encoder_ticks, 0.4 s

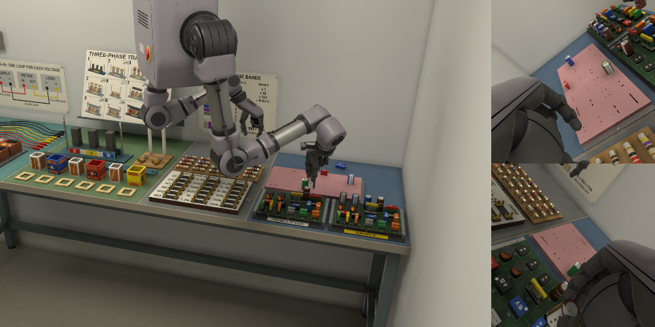R joints 4 -3 108 32 -100 -64, 420 -159 136, -1 -2 -100, 29 96 -2, 16, tips 15 30 124, 22 61 125, 5 61 125, -12 43 55, -28 40 51. L joints -14 1 128 21 -83 -31, 369 216 159, 0 1 -100, -82 57 1, 21, tips 14 -22 124, 23 -72 125, 5 -44 74, -11 -40 66, -27 -38 59. Torso joints 608. Base. Camera -385 -1372 844, 38 82 -42, 91 -40 3
2098,2015,3282,2411,911,1322,16,15,30,124,22,61,125,5,61,125,-12,43,55,-28,40,51,1892,2063,3507,2283,1104,1697,21,14,-22,124,23,-72,125,5,-44,74,-11,-40,66,-27,-38,59,608,0,0,2048

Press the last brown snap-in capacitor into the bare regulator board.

2101,2019,3282,2413,912,1323,1,21,69,104,20,40,116,5,38,112,-12,43,56,-27,40,51,1896,2055,3504,2278,1102,1694,21,15,-22,124,22,-72,125,5,-43,74,-11,-40,66,-27,-38,59,608,-73,61,2148
